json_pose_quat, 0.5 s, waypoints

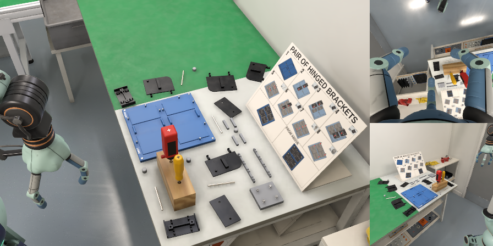R 323 122 1167, 0 0 -100, 0 100 0, 92, tips 0 -59 147, 45 26 147, -45 26 147. Base. Camera 788 -239 1927, -27 62 -74, 92 39 -1
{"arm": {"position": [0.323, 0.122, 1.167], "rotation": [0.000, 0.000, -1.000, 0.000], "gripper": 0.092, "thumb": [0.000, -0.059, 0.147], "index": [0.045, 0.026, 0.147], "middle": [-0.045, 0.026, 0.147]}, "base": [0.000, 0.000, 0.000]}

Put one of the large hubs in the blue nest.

{"arm": {"position": [0.323, 0.122, 1.168], "gripper": 0.052, "thumb": [0.000, -0.040, 0.147], "index": [0.025, 0.015, 0.147], "middle": [-0.025, 0.015, 0.147]}, "base": [0.013, 0.030, 0.078]}
